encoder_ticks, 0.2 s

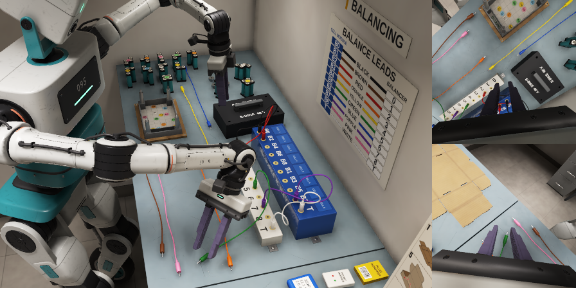R joints 96 6 -119 52 101 -100 -27, 531 -198 71, -22 -46 -86, -93 36 4, 35. L joints 124 58 -116 106 104 -85 44, 458 300 193, 9 0 -100, 0 100 0, 24. Torso joints 356. Base. Camera 730 -879 982, -19 75 -63, 97 25 0
3137,2113,692,2644,3197,913,1741,35,3453,2705,728,3253,3228,1084,2552,24,356,0,0,2048

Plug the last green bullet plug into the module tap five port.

3125,2068,680,2613,3214,908,1800,35,3453,2704,729,3253,3229,1084,2551,24,355,0,0,2048
